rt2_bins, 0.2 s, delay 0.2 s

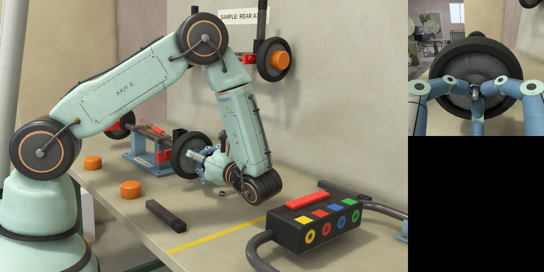R 359 45 99, -2 100 0, 87 1 -50, 16, tips 0 -17 133, 14 8 132, -12 10 132. Base. Camera -216 -772 422, 57 78 -25, 81 -59 2

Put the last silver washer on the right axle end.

0 128 128 128 128 128 128 203 128 130 127 128 128 128 128 127 128 128 128 128
